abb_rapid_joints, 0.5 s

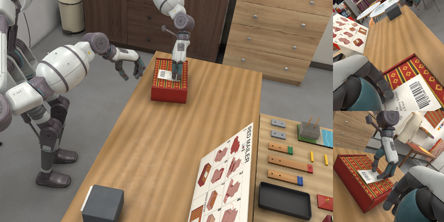R joints 27 60 -27 139 35 -62 33, 518 -195 194, 16 7 -98, 89 42 18, 24, tips 22 36 153, 30 80 155, 6 80 154. L joints 103 25 -114 78 -52 39 119, 729 -28 103, 0 0 -100, 1 100 0, 24, tips 22 -37 153, 30 -81 155, 6 -81 154. Torso joints 524. Base. Camera 629 -1381 1050, 4 75 -66, 100 2 8
T_ROB_R: MoveAbsJ [26.7,59.9,-26.8,138.6,35.1,-62.2,33.3], vmax, fine, tool0;
T_ROB_R: g_MoveTo 23.9;
T_ROB_R: Set_thumb [21.5,35.9,152.9];
T_ROB_R: Set_index [30.0,80.0,154.5];
T_ROB_R: Set_middle [5.8,80.4,154.2];
T_ROB_L: MoveAbsJ [102.9,25.1,-114.2,78.0,-52.0,38.7,119.3], vmax, fine, tool0;
T_ROB_L: g_MoveTo 23.8;
T_ROB_L: Set_thumb [21.7,-37.0,152.6];
T_ROB_L: Set_index [30.1,-81.1,154.5];
T_ROB_L: Set_middle [6.4,-81.4,154.1];
Set_torso [524.2];
Set_base [0.0,0.0,0.0];

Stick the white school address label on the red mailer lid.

T_ROB_R: MoveAbsJ [27.2,59.5,-27.0,138.0,35.3,-62.3,33.1], vmax, fine, tool0;
T_ROB_R: g_MoveTo 24.3;
T_ROB_R: Set_thumb [21.6,36.0,152.9];
T_ROB_R: Set_index [30.0,79.3,154.6];
T_ROB_L: MoveAbsJ [102.1,24.9,-114.3,77.4,-52.2,38.4,118.7], vmax, fine, tool0;
T_ROB_L: g_MoveTo 30.1;
T_ROB_L: Set_thumb [21.8,-32.2,153.4];
T_ROB_L: Set_index [29.6,-83.7,155.0];
T_ROB_L: Set_middle [5.8,-82.4,154.6];
Set_torso [523.4];
